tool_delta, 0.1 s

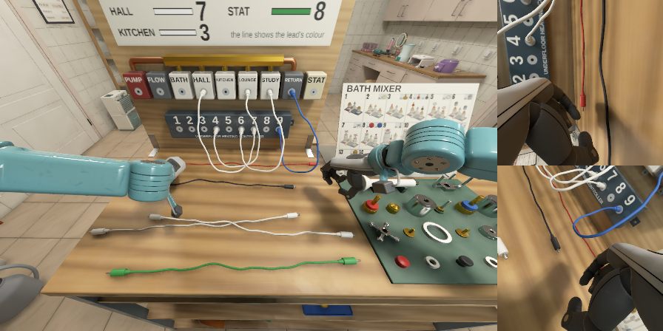R 239 353 302, 3 100 -2, -45 3 89, 12, tips 17 28 106, 18 66 108, 6 43 74. L -260 370 363, -65 71 28, -36 4 -93, 12, tips 17 -28 106, 17 -66 107, 6 -43 74. Base. Head 0 41. Camera 413, 0 66 75, 100 0 0

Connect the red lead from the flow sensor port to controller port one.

R480547510500501502501t500500500i499500500m500501499 L496475514496499496500t500500500i500500500m500500500 B500500500
